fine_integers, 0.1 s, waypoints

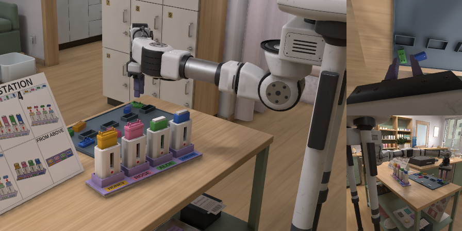R 814 -303 72, -1 0 -100, -14 99 0, 30. Base. Camera 18 1185 702, 37 -84 -39, -91 -42 5
81416,-30316,7239,2127,-31271,-43,3002,0,0,0

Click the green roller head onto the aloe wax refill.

81922,-30993,6992,1830,-31386,-37,3002,4,8,-1
